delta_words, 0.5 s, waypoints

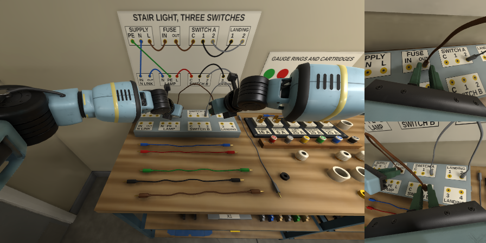R 132 317 422, -25 73 63, 94 3 35, 12. L -33 391 498, 23 73 64, 94 0 -34, 19. Base. Head 0 42. Camera 465, 0 67 74, 100 0 0

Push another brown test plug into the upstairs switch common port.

R left 31 down 7 away 18 close 12 L left 22 up 52 near 56 tipnear 2 cw 5 tipleft 3 open 4 B500500500 E500500
